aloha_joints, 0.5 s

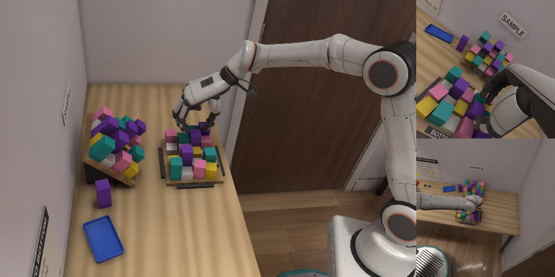R joints 37 28 91 31 56 -101, 651 -280 124, 4 -1 -100, 93 37 3, 46, tips 21 33 177, 34 100 178, 9 100 178, -14 57 89, -30 55 82. Torso joints 457. Base. Camera 511 641 892, 8 -75 -66, -97 -20 12
[0.643, 0.482, 1.584, 0.535, 0.972, -1.762, 0.34, 0.021, 0.033, 0.177, 0.034, 0.100, 0.178, 0.009, 0.100, 0.178, -0.014, 0.057, 0.089, -0.030, 0.055, 0.082, 0.457, 0.000, 0.000, 0.000]

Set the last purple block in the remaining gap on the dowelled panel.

[0.470, 0.382, 1.670, 0.532, 0.838, -1.644, 0.34, 0.021, 0.033, 0.177, 0.034, 0.101, 0.178, 0.009, 0.101, 0.178, -0.014, 0.057, 0.093, -0.030, 0.055, 0.084, 0.457, 0.000, 0.000, 0.000]
